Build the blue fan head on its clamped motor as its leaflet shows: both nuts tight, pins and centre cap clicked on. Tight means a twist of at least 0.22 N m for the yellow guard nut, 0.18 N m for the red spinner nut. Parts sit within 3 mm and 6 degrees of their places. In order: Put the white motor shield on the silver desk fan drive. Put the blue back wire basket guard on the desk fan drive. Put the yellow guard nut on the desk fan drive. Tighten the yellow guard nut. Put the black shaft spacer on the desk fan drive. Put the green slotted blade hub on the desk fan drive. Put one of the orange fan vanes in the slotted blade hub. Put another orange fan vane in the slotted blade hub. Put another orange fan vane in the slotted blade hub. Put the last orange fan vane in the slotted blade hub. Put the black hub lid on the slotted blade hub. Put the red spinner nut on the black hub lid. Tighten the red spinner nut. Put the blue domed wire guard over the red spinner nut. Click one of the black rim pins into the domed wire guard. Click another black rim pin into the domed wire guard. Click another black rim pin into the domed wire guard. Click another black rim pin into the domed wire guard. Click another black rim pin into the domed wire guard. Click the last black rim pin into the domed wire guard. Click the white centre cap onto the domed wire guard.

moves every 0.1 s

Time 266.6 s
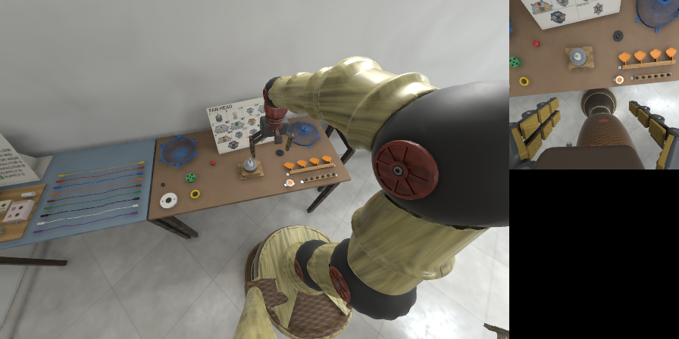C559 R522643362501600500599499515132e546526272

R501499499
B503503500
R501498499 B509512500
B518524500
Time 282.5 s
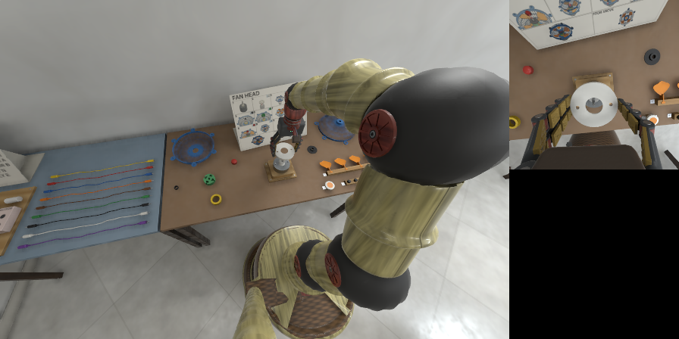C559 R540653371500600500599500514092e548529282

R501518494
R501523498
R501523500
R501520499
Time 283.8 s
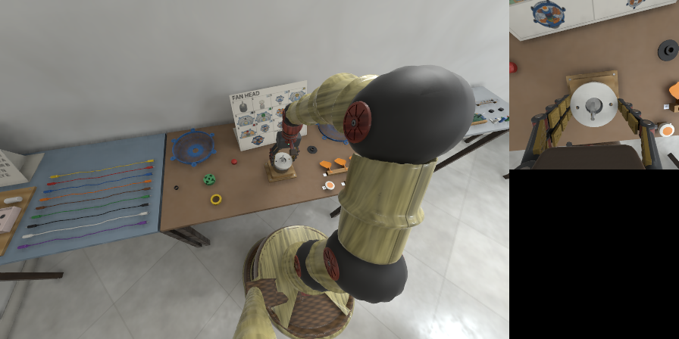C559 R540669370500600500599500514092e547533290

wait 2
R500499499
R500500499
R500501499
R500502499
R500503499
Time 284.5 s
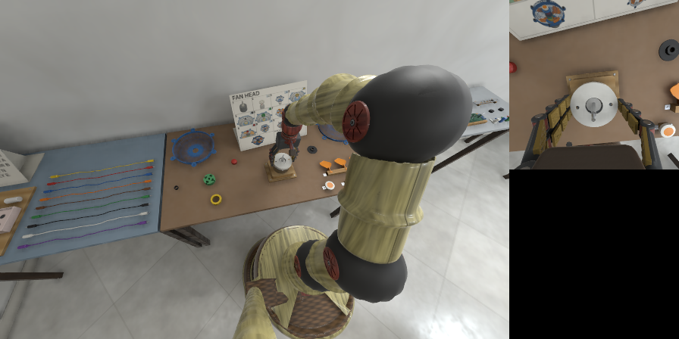C559 R540670370500600500599500514092e547533290

R501504499
R501504499
R501504499
R501503499
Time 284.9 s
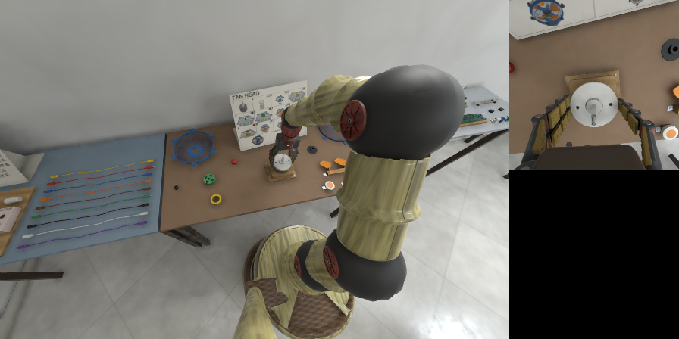C559 R540672370500600500599500514092e547533292

R501503499
R501503499
R501504499
R501504499
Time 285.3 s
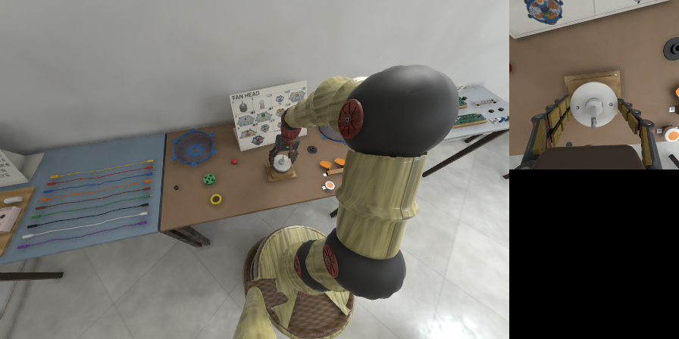C559 R540674370500600500599500514092e547534293

R501504499
R501503499
hold
hold
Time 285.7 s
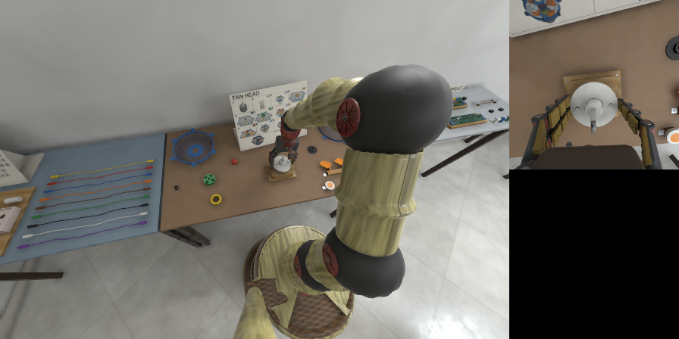C559 R540676370500600499599500514092e547535294

R500499499501500500512
hold
hold
R501499499
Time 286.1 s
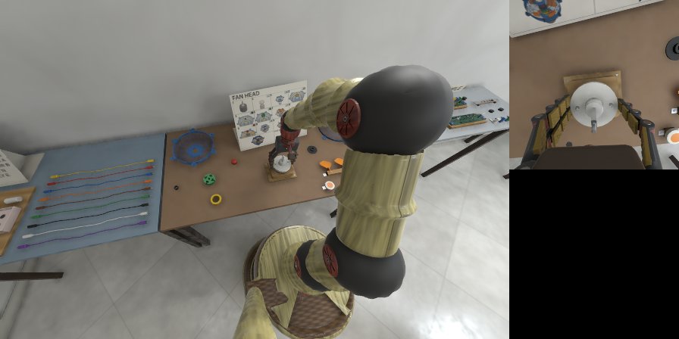C559 R539676370500600500599500514093e546535294

hold
hold
hold
hold
R501492499
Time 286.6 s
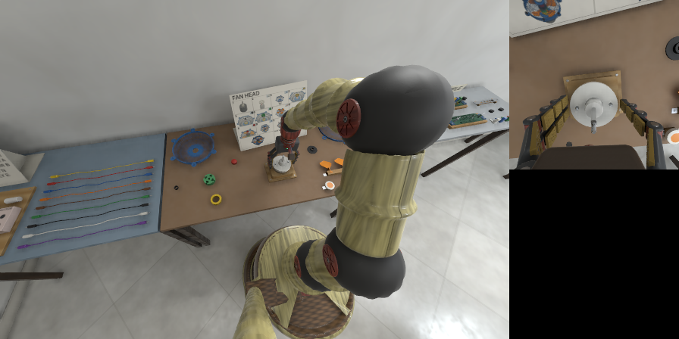C559 R540676370500600500599500514104e547534294

R501484499
R501470500
R500459499
R500450500
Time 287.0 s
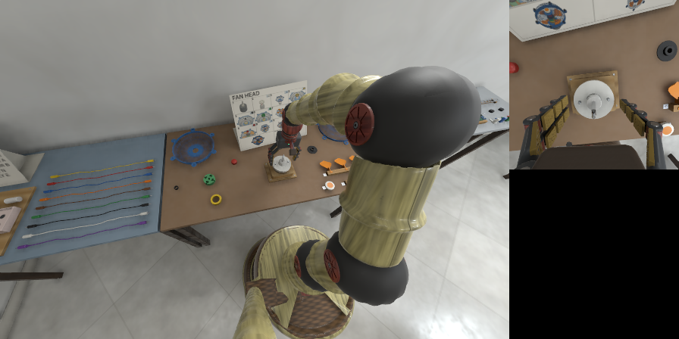C559 R540666369500600501599500514105e547532287

R499450499499500500460
R493459500499500500460
R483471502499500500460
R466484506
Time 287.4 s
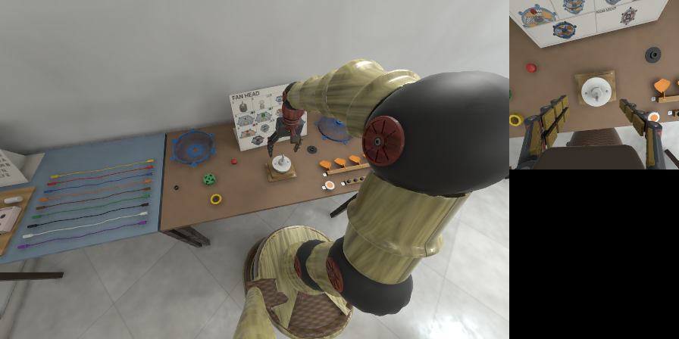C559 R536650370500600500599500514101e547528280

R450493510500499501460
R439499515500498501460
R435504518500498501460
R434507521500498501460
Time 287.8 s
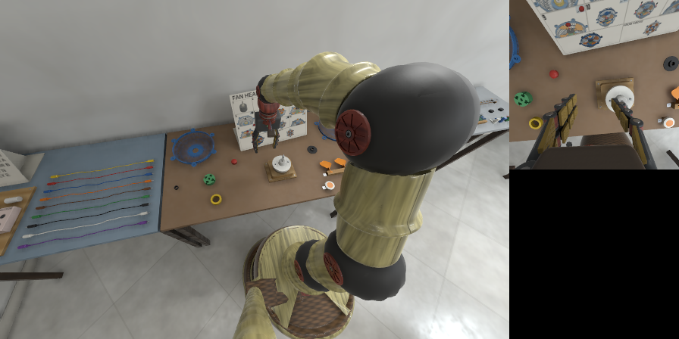C559 R514649376501600500599499515068e541530287

R435510523500499501460
R436511525500499501466
R437514527501498502500
R438515529501498502500
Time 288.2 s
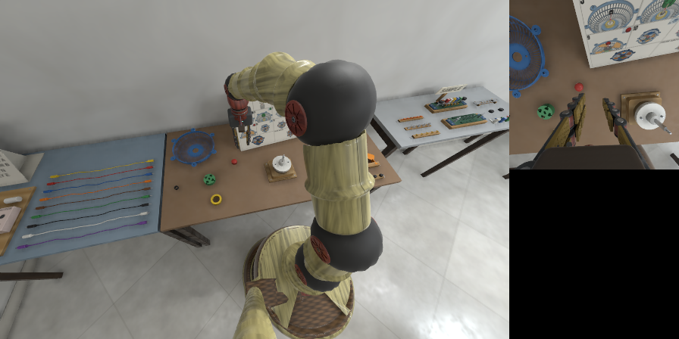C559 R489654386501600499598499517031e529537301

R439516530501498502500
R440518531
R443522531501498501500
R449524529
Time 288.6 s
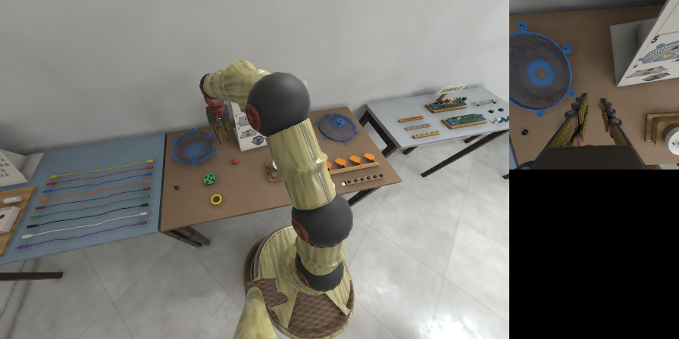C559 R465662398501600499598499520025e514550316

R456524526
R468521520
R480518514
R491516507
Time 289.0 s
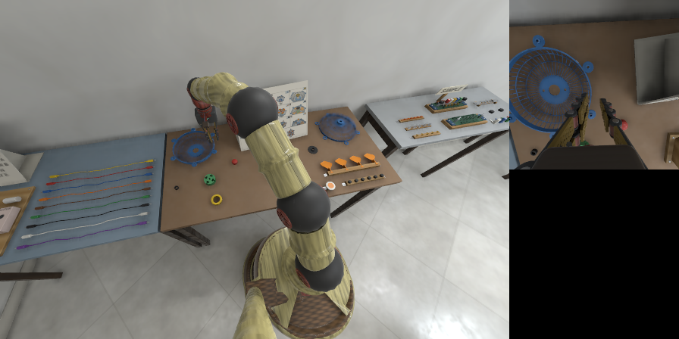C559 R452670406501600499598499520025e505562325

R497514502
R500509500
R501505500
R501501500
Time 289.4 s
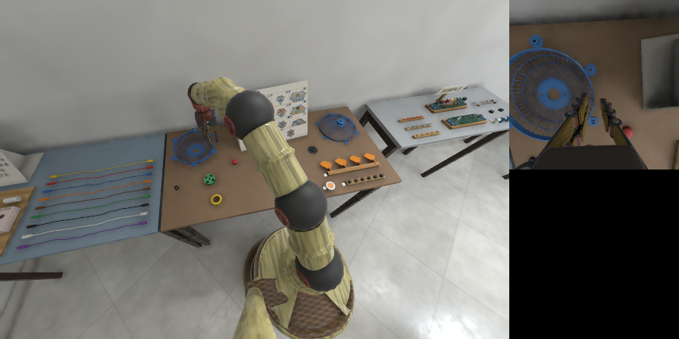C559 R449676407500600500598500520025e504564326

hold
hold
hold
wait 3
R500500501
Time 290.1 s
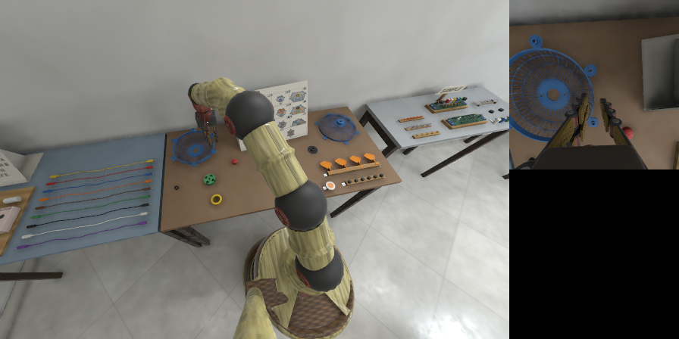C559 R449676407500600500598500520025e504564326

R500503503500499501500
R500508504
R501511502
R501512500
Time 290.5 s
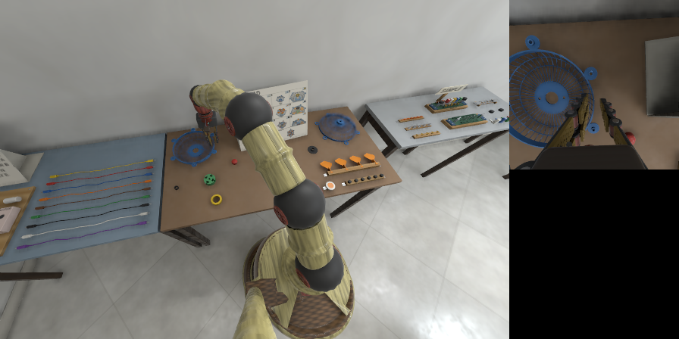C559 R449680409500600500598500521025e503567328

R501509499
R501505498
R501502498
hold
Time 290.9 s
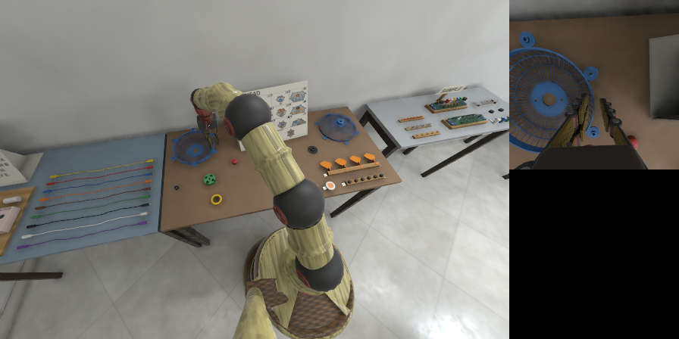C559 R449683409500600500598500521024e502568329

hold
R501498500500500500476
hold
hold
hold
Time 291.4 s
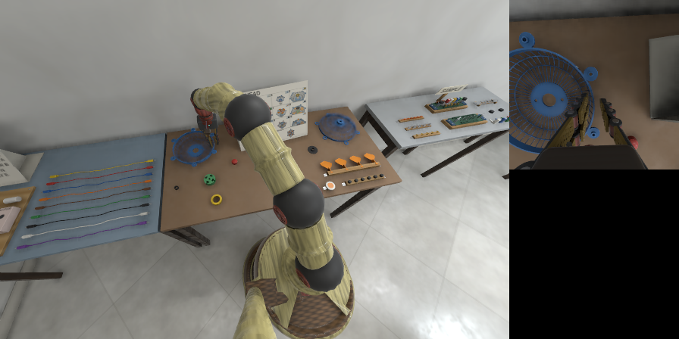C559 R449683409500600500598500521024e502568329

hold
hold
hold
hold
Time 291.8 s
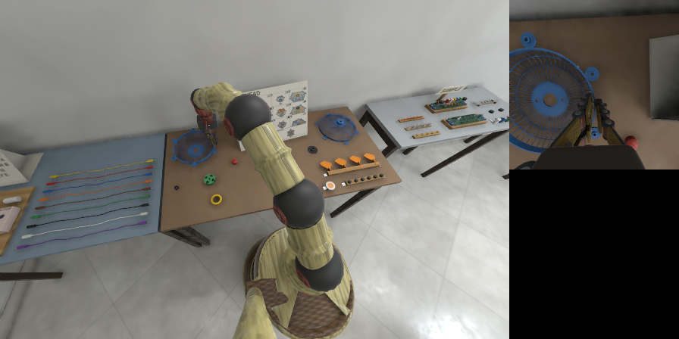C559 R449683409500600500598500521006e502568329

hold
hold
hold
hold
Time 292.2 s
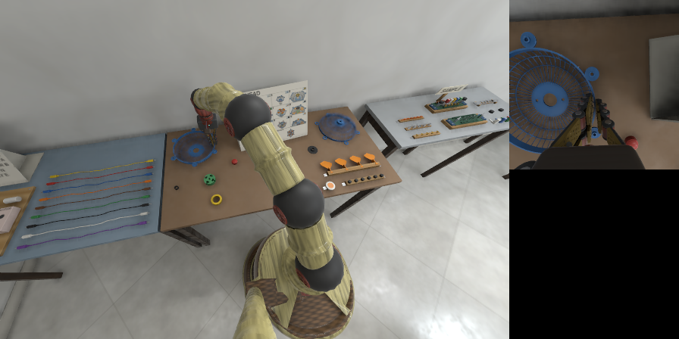C559 R449683409500600500598500521006e502568329

R501491499
R503483498
R511472494
R522467488
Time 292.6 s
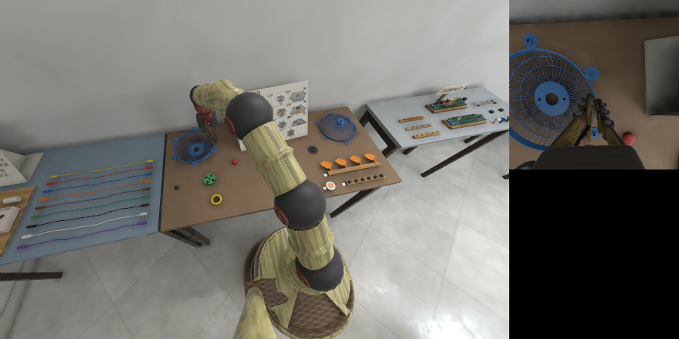C559 R451678408500600500598500521006e504565327

R537462482
R551462476
R561465473
R565468473
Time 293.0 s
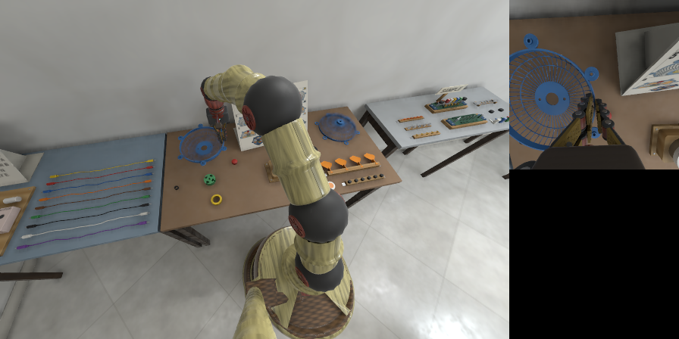C559 R468664400499600501598501521006e517549316

R566471474
R567473475
R568474476
R569475478
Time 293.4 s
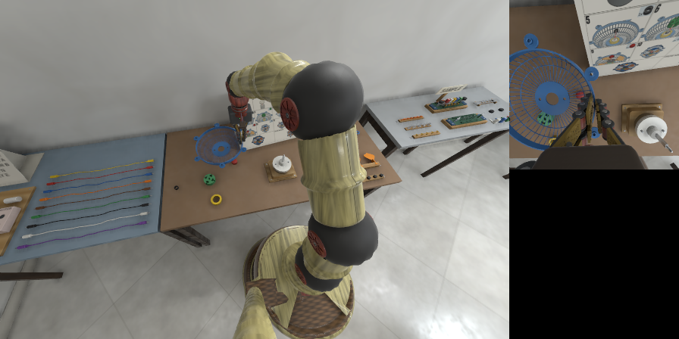C559 R490655391499600501598501521006e531537302

R570476479
R571477480
R572478481
R572479483
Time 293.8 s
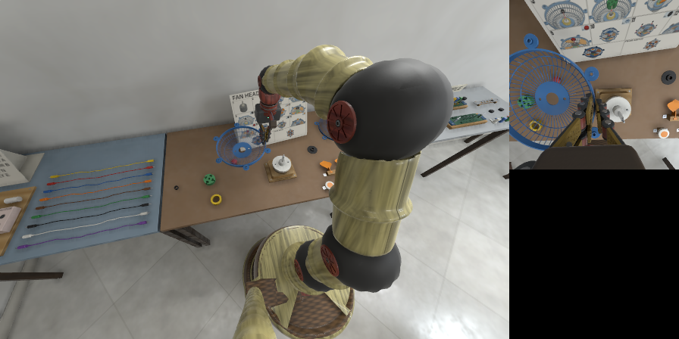C559 R521645382499600500598501521006e543531289

R573481485
R573483487
R571486489
R566489492
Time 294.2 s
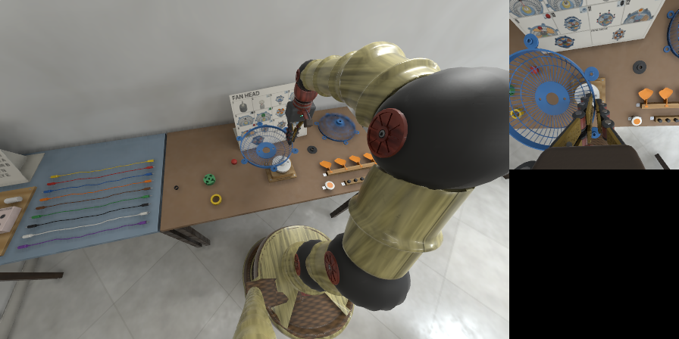C559 R545639377499600500598501521006e550528280

R554495495
R540501497
R524507499
R513510499500500499500
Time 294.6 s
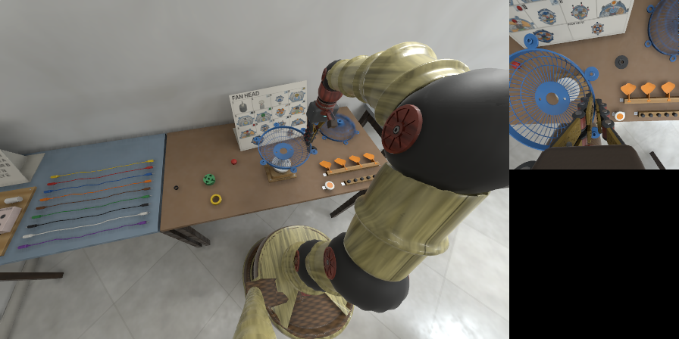C559 R565639376499600500598501521006e553528280

R505509499
R502505499
hold
R500499499
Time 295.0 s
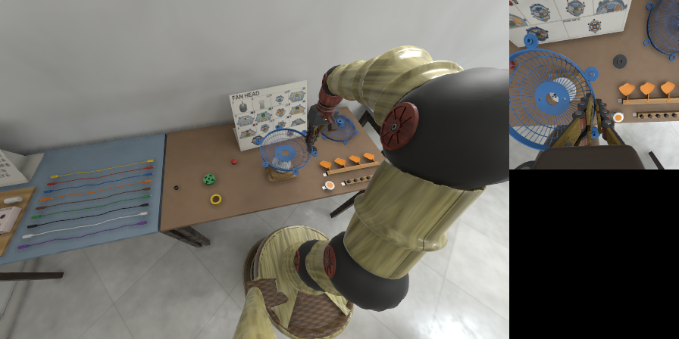C559 R567642375500600500598500521006e553529281

hold
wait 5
R499498499
hold
hold
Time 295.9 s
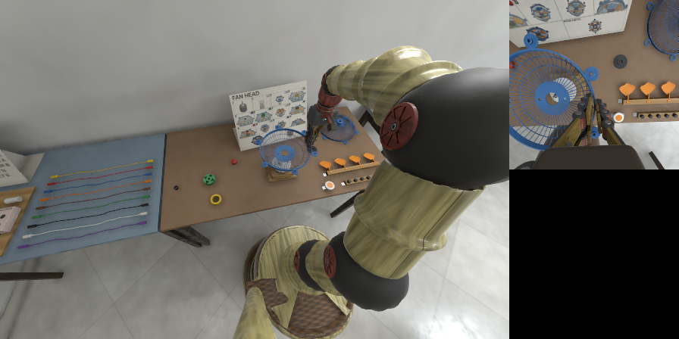C559 R567642375500600500598500521006e553529281

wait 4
R501502499500500502500
R501506498500500503500
R501513498499500505500
R501518499499500505500
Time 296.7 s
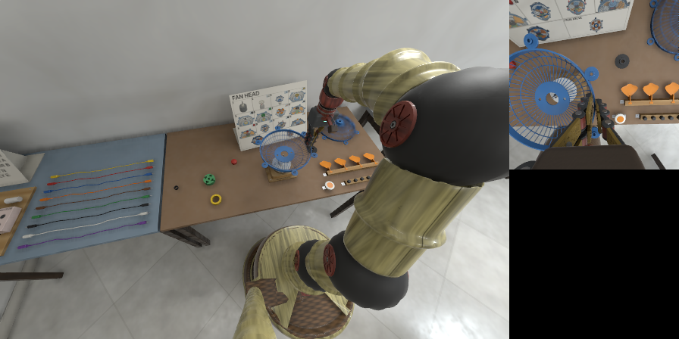C559 R567645375497600499598503521006e554529283

R501521499499500504500
R500520499
R500516498
R500513498
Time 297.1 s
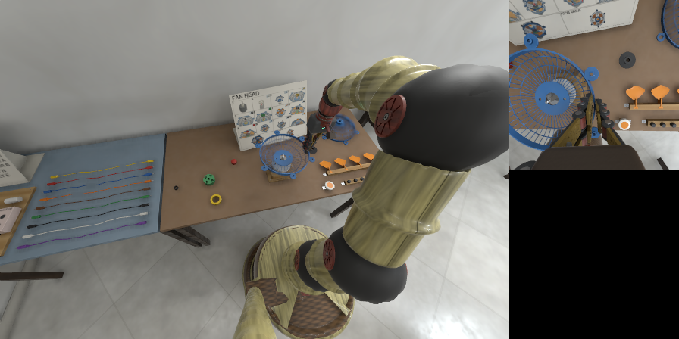C559 R567654375493600498598507521006e555531287

R500510498
R500508499
R500505499
hold
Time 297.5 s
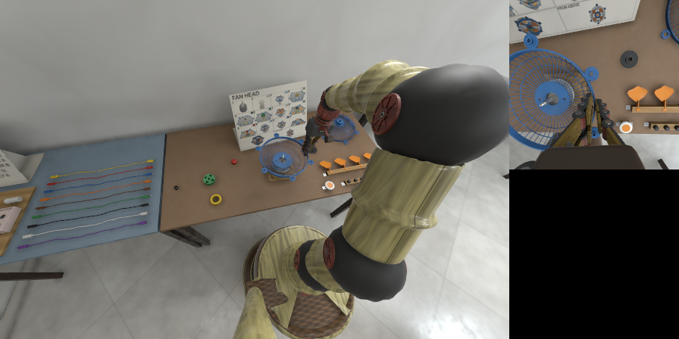C559 R567658375494600498598507521006e556532289

R500499499
hold
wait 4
R500499500
R499500500
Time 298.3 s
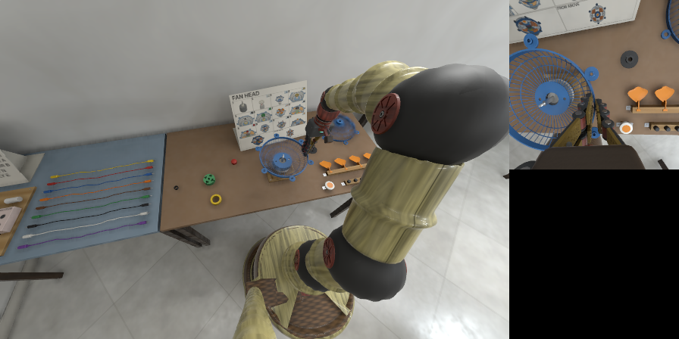C559 R567658375494600499598507521006e556532289

R499501500
R500502499
R500503499
R500504498
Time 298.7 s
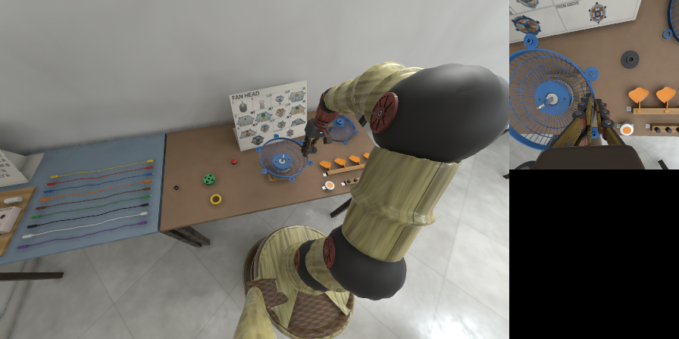C559 R567660375494600499598507521006e556533290

R500504499
R500505499
R500504499
R500504499
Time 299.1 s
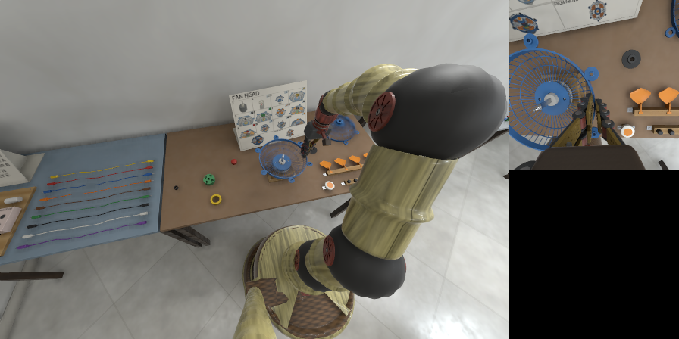C559 R567662375494600499598507521006e556533291

R500503499
R500504499
R500503499
hold
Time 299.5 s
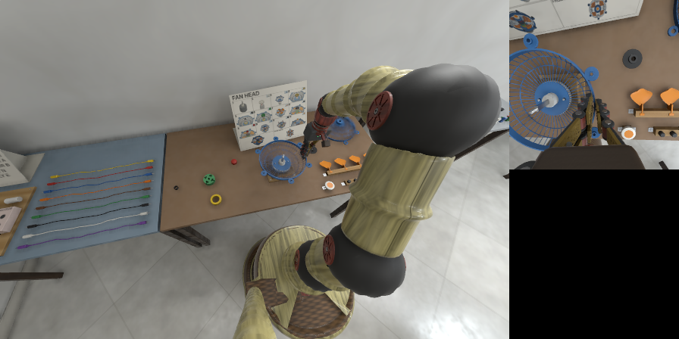C559 R567664375493600498597507521006e556534293

Re500497504
hold
hold
R500499499500500500514
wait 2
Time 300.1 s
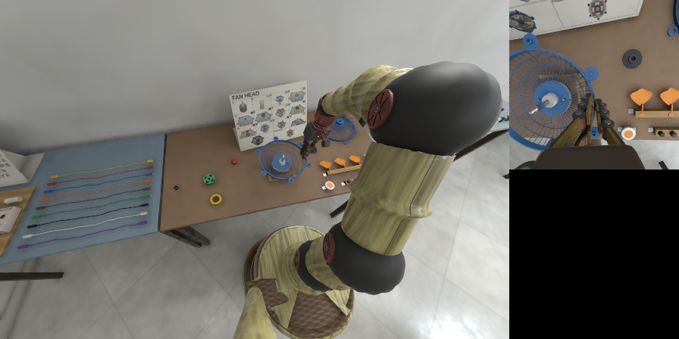C559 R567664375494600499598506521005e556533293

hold
hold
hold
hold
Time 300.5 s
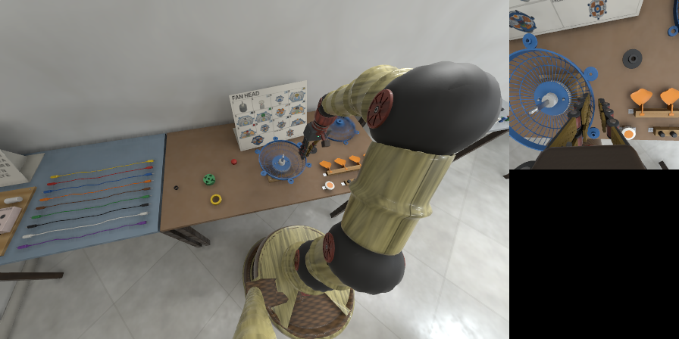C559 R567664375494600498597507521020e556533293

R500498499
hold
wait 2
R500492499
R499483498500499500540
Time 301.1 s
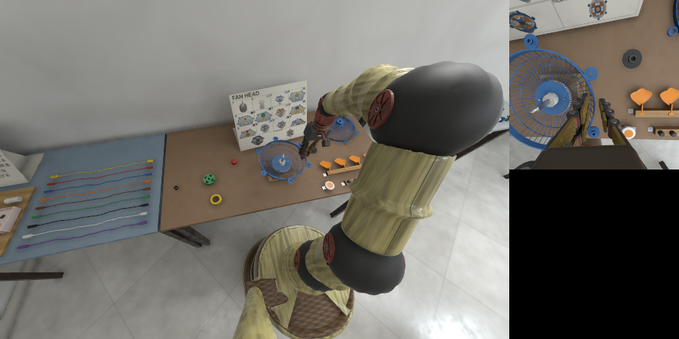C559 R567663375493600499597507521020e556533292

R496471497501499500540
R489464493501498500540
R471465486500494500540
R453471479500490500540
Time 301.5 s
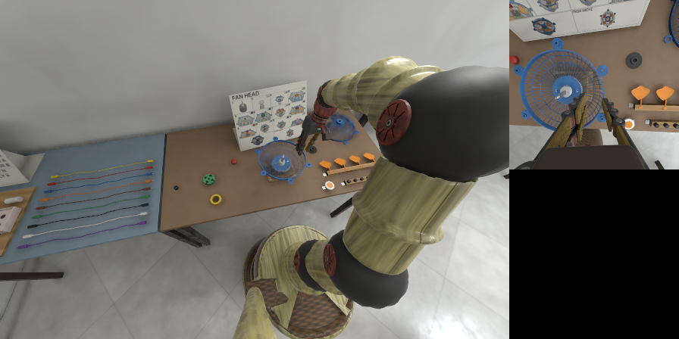C559 R559650372494600499596506527037e553530284

R439481472500487499538
R433488468501484499500
R431495467501482500500
R431500468500481500500
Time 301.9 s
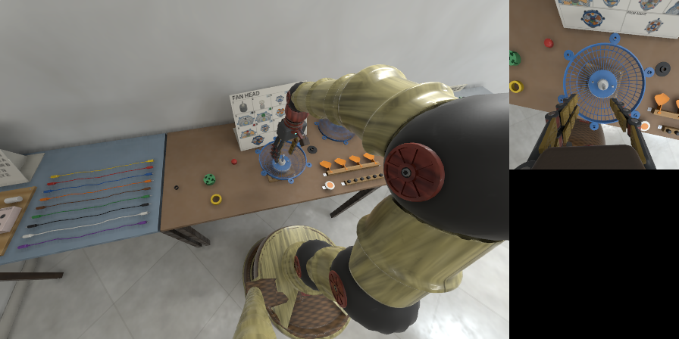C559 R533646361496600500588503547071e549527271

R432505468500481500500
R432509468500480500500
R432511468500480501500
R432514467500480501500
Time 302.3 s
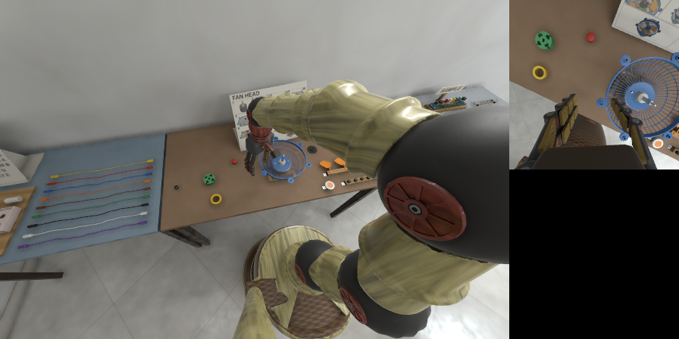C559 R506650348499600500572501569071e546527267

R433518468500481501500
R434521469500482501500
R436525470499483501500
R438530470499485501500
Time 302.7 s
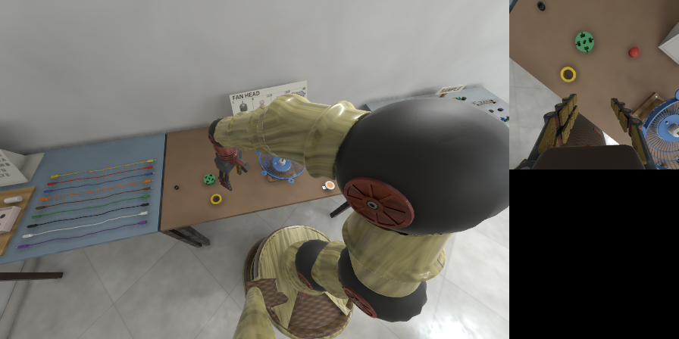C559 R480659337501600500554500584071e538529272

R444536473499488501500
R452540476500491501500
R466538483
R480533489499498502500
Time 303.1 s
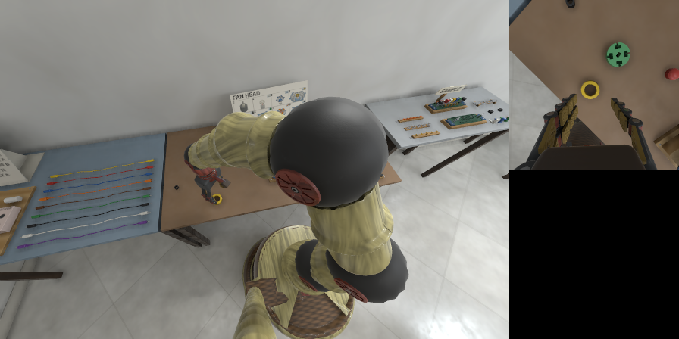C559 R463674329502600500545499589071e524534279

R491525495
R497519498
R500512499
R501506499
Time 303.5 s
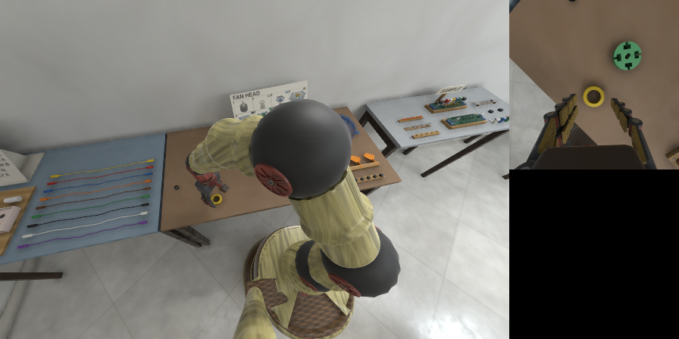C559 R461682328500600499544501590071e519537283

R501502499
hold
hold
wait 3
R502499499
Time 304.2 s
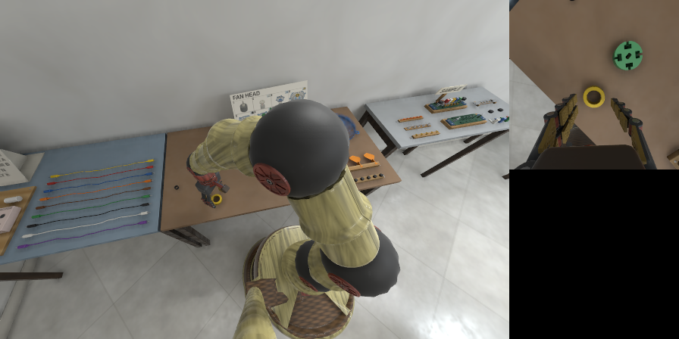C559 R461682328500600499544501590071e518537283

hold
hold
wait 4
R499500500501500500500
R497502501
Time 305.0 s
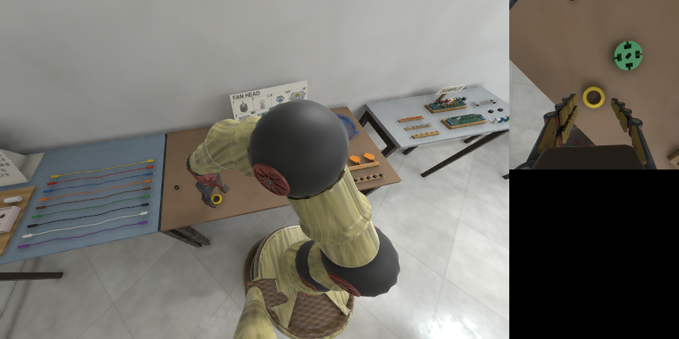C559 R461683328500600500544500590070e518537283

R497506501
R498510500
R500510499
R501508499
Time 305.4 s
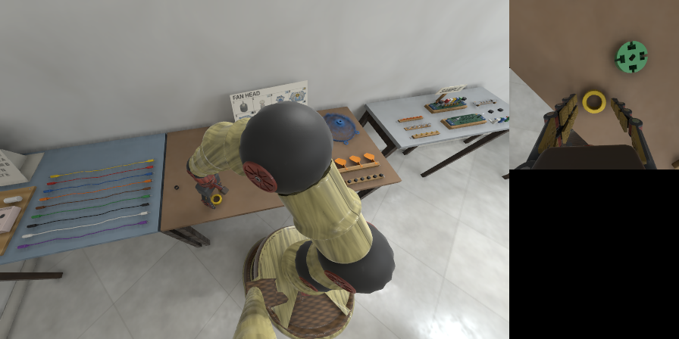C559 R460687328500600500544500590071e515539285

R501504500
R501502499
hold
R501499499
hold
R501499500500500500460
